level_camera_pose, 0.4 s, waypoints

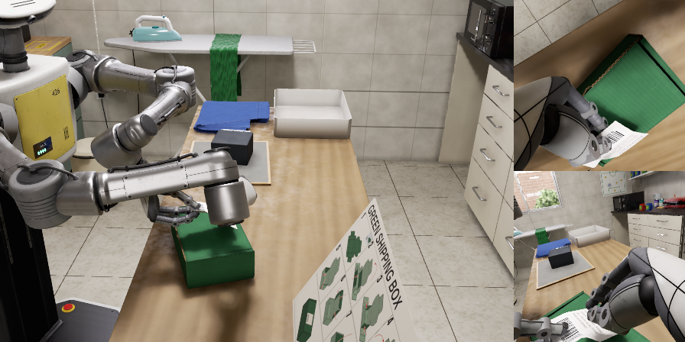R -81 623 1108, -46 68 58, 67 -16 72, 0, tips 18 45 134, 26 55 135, 6 54 135, -11 56 132. L -141 649 1123, 95 30 9, 30 -95 8, 0, tips 17 -44 133, 25 -56 135, 7 -56 135, -12 -52 131. Base. Camera 792, 0 44 90, 100 -1 0
R480656527454568558567484572000t500500500i500500500m500500500r500500500 L465662531595530509530405508000t500500500i500500500m500500500r500500500 B500500500

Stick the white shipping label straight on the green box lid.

R480656527454568558567484572001t500502499i499497499r500501500 L465663529595530510529405508000t499488496i499506498m500504498
